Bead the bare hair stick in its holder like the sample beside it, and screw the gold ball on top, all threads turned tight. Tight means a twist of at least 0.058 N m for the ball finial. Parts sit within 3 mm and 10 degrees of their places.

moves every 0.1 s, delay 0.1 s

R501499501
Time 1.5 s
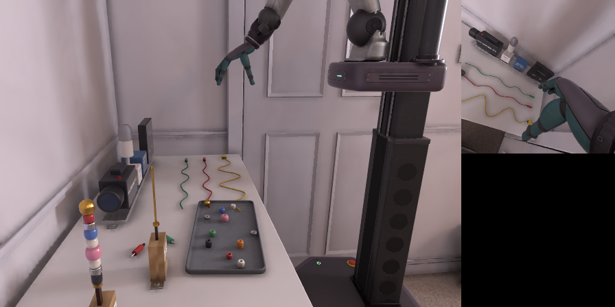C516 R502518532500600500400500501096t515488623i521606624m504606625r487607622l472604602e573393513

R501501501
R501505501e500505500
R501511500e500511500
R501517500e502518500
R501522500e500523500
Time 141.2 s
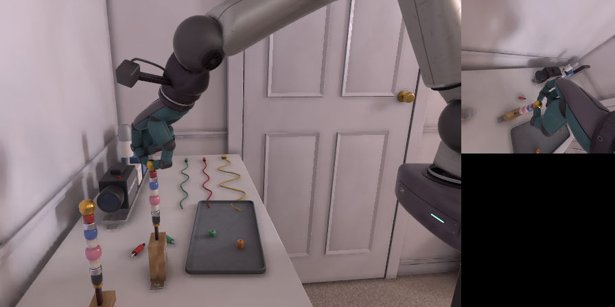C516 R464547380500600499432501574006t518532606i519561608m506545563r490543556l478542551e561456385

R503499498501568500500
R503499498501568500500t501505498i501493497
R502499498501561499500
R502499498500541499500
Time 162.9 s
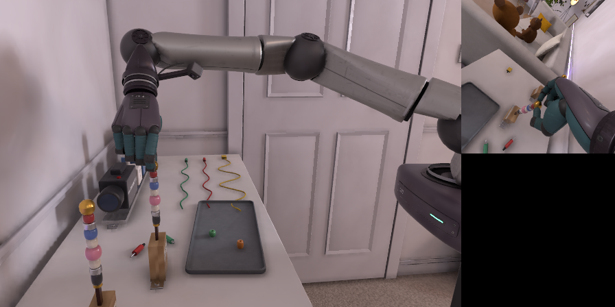C516 R463547379500600500517500401006t517531606i518561608m507544574r490541566l478539560e539498431

R501499501500529500500t501511495i502489494m500500497l501501497
R501499502500545500500t502512494i502487494m500500497r500500497l501500498
R501499502500558500500t501511495i501488495m500500497l500500498
R502499502500564501500t501510495m500500497r500500497l500500498
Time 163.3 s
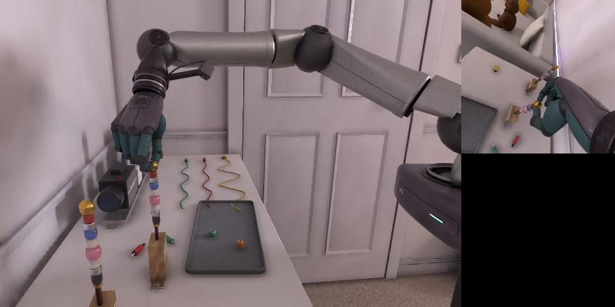C516 R463547380500600501480501402005t518532606i519561608m507544569r490541562l479540556e545493437

R502500502500566501500t500509495i501490495m500500497r500501497l500500498
R502501502500566501500t501508496i502491496m500500497l500501498
R502502502500563501500t500507496i501492496m500500497r500501497l500501498e530431431
R503502502500559501500m500500497l500501498
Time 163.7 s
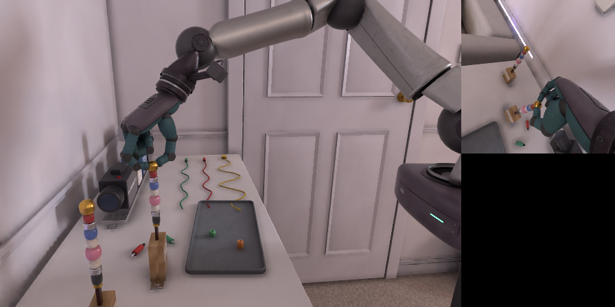C516 R463547380501600501417501444005t518532606i518561608m507544566r490541559l478540554e560471433

R503501502500556501500t500506497i501493497m500501498r500501498l500501498
R502500501500555501500m500501498l500501498
R502498501500555501500i502492497r500501499e505484423
R502498501501558501500i502491496
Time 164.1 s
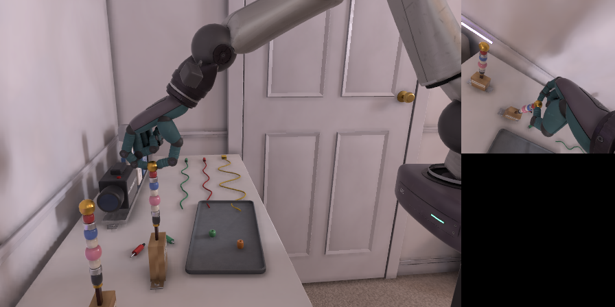C516 R463548380501600500400501508005t518532606i518561608m507545563r490542557l478542551e566454405

R502498501501562501500
R502498500501566501500
R502498500502568501500i501492496e471525458
R502499500502568501500
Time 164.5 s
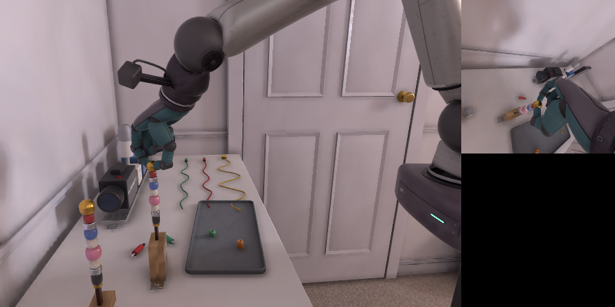C516 R464547380500600499431501572006t517532606i519561608m507545562r490543556l478542551e563455384

R502499499501568500500
R502499498501568500500
R502499498500568499500t501505498
R502499498501554499500i501493497
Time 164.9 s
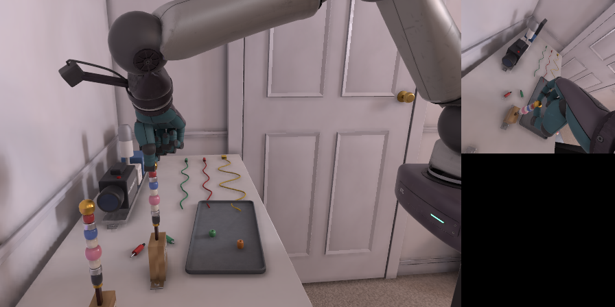C516 R464547380499600500505500600006t517532606i519561608m507545562r490543556l478542551e550467373

R502499499500532499500
Rt501504498
hold
hold
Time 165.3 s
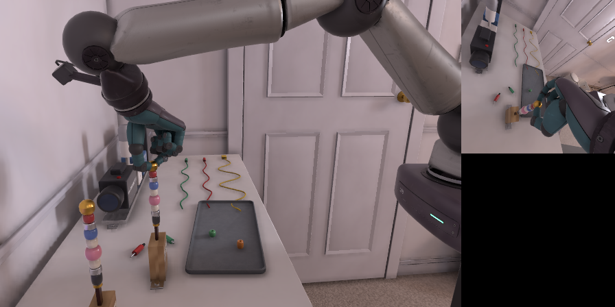C516 R464547380500600500542500591006t517532606i519561608m507545562r490543556l478542551e541479371

R501499500500500500500i501494497
Rt500502499i500497499
Rt500499500i500501500
Rt500497500i500502500
R502500501500498500500t500495500i500504500
R502500502500492500500t500493501i499506499m500499503r500499502l500499502
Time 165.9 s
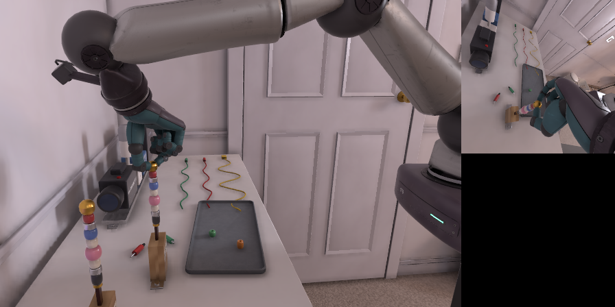C516 R464547379500600500542500591008t517531606i518562609m507545562r490543556l478542551e540480371

R502499502500483500500t500496500m500498507r500497504l501498503
R501498502500467500500t500499500m500498508r500498506l501498506e523470506
R501498503500451500500m500499507r500499504l501499503
R501499503500441500500m499500505
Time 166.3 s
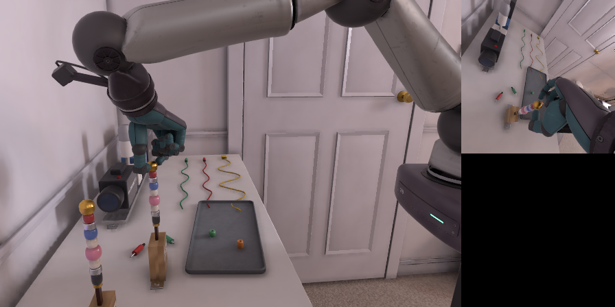C516 R464547380500600500525500597015t518525607i517568608m507543568r490540560l478540554e544474371

R501499503500437500500i500499500r500500502l500500502
R500499502500436501500m500501502
R500499501500436501500r500500502
R500499501500436501500r500500502l500500502e528476540
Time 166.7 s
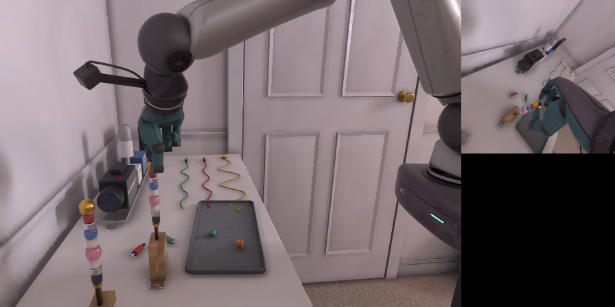C516 R464547380501600500454500589014t518526606i517568608m506543573r490540563l478540557e558459377

R500499501500437500500r500500502
R500499502499440500500r500500502
R499499502499443500500
R499499502499446501500
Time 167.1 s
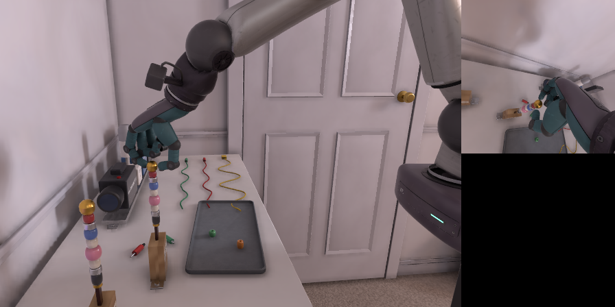C516 R464548380501600501406501534014t518526606i517567608m507544574r490540565l478540559e566453392

R498499501499446501500e491524584
R498498501499446501500
R498497501498443500500
R499495502498440500500
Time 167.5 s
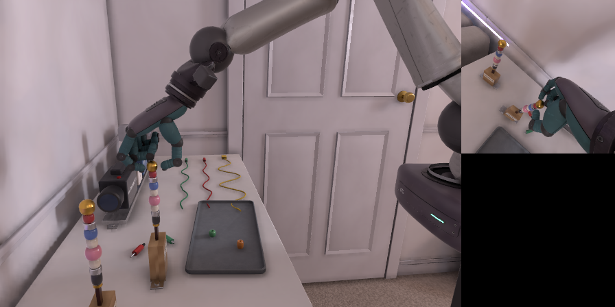C516 R463548380501600502405502469014t518526606i517567608m507544574r490540566l478540559e564459417

R499496502498437500500
R499497502498436500500
R500499500498436499500e454570507
R501500500498442499500t500505500i500495500
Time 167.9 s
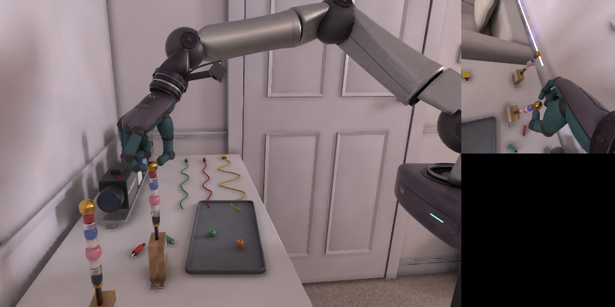C516 R463547380499600502458501409014t517526606i517567608m507544574r490540566l478540559e550487439

R502501500499462499500
R502500501499482499500i500495500
Rt500502500i501495500
Ri500497500
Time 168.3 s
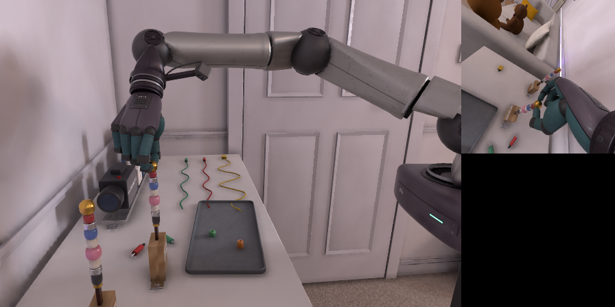C516 R463547380499600500500500400007t517531607i518563608m507544574r490540566l478540559e543495436

Rt500499499i500498499
R501500500500501500500t500502498i500497498m500500498r500500498l501500499
Rt500506496i501494496m500500497r500500497l501500497
R501499500500503500500t501506497m500500497
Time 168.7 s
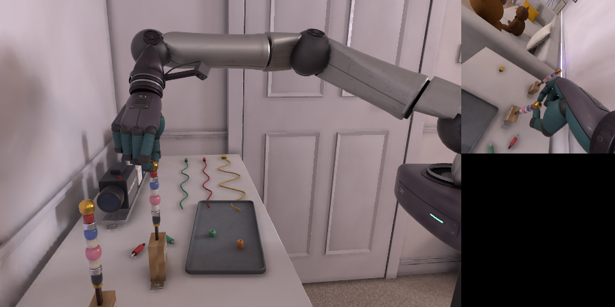C516 R463547380500600500499500400007t517531606i518561607m507544573r490540565l479540559e543495436

R501499501500509500500t501507497i501492497m500500497r500500497
R501499501500518500500m500500497r500500497l501500498
R501499501500529500500m500500497l501501498
R501499501500539500500m500500497r500500497l500501498
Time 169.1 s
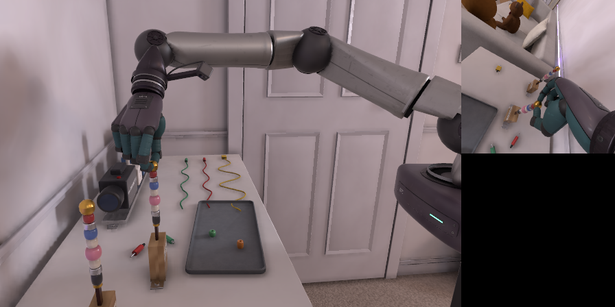C516 R463547380500600500486500401005t517532606i518561608m507544569r490540561l479540556e547492438

R501500501500545500500
R502500501500547501500m500500497r500501497l500500498
R502500501500548501500e530449481
R502500501500548501500m500500497r500501498l500501498
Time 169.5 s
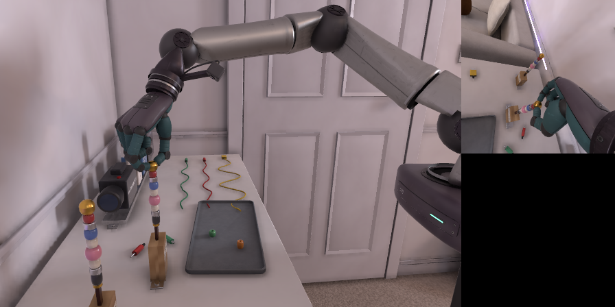C516 R463547380500600501439501421005t517532606i518561608m507544566r490541558l479541553e558476437

R502500501500548500500
R503501500500548500500
R503501500500548500500m500501499r499501499l500501499
R503500501500548501500
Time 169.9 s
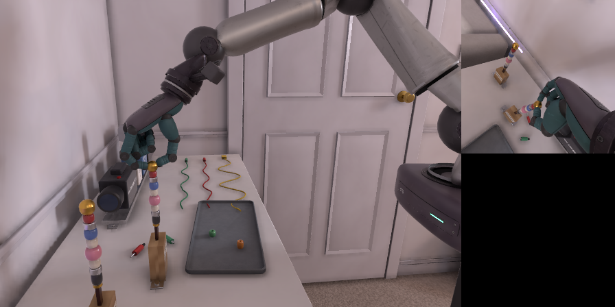C516 R463547380501600500408501460005t517532606i518561608m507544563r490541557l478541552e563462424

R502500501500548501500
R502499501501548501500r500502499
R502499501501548501500e499497443
R502499501501548501500
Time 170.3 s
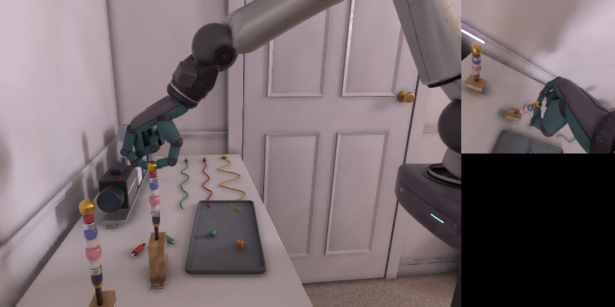C516 R463547380501600499401501516005t517532606i518561608m507545563r490542556l478542551e566453398

R502499501501549501500
R502499500501549500500
R502499499501548500500
R502499499501543500500
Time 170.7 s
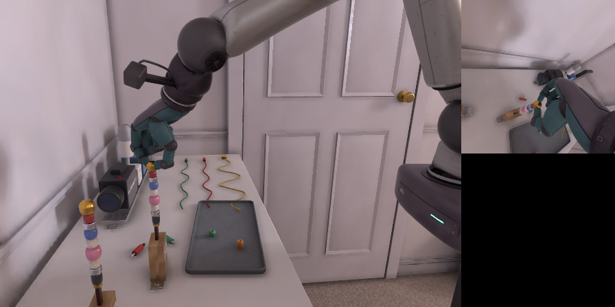C516 R464547381500600499426500567005t516532606i518561608m507545563r490543556l478542551e563455383

R502499499501529500500
hold
R500500500500504500500
R500500500
